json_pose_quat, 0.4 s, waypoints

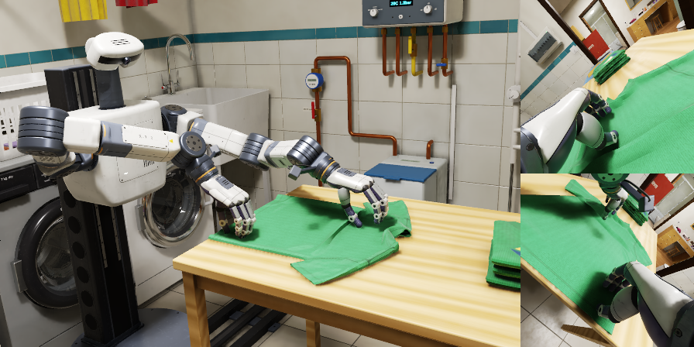R 561 -116 816, 0 -1 -100, 98 17 0, 34, tips 15 22 125, 21 72 125, 4 71 125, -13 72 122, -28 74 109. L 832 41 826, 37 0 -93, -93 0 -37, 36, tips 15 -21 125, 21 -72 125, 4 -72 125, -13 -73 121, -27 -75 109. Base. Camera 1318 -1086 1314, -55 79 -28, 83 55 -7
{"right": {"position": [0.561, -0.116, 0.816], "rotation": [0.002, 0.643, 0.766, -0.003], "gripper": 0.034, "thumb": [0.015, 0.022, 0.125], "index": [0.021, 0.072, 0.125], "middle": [0.004, 0.071, 0.125], "ring": [-0.013, 0.072, 0.122], "little": [-0.028, 0.074, 0.109]}, "left": {"position": [0.832, 0.041, 0.826], "rotation": [0.133, -0.695, 0.694, -0.133], "gripper": 0.036, "thumb": [0.015, -0.021, 0.125], "index": [0.021, -0.072, 0.125], "middle": [0.004, -0.072, 0.125], "ring": [-0.013, -0.073, 0.121], "little": [-0.027, -0.075, 0.109]}, "base": [0.000, 0.000, 0.000]}

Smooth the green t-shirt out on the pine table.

{"right": {"position": [0.562, -0.116, 0.816], "rotation": [0.002, 0.643, 0.766, -0.004], "gripper": 0.035, "index": [0.021, 0.073, 0.125], "middle": [0.005, 0.072, 0.125]}, "left": {"position": [0.832, 0.040, 0.825], "rotation": [0.133, -0.694, 0.695, -0.133], "thumb": [0.015, -0.022, 0.125]}}
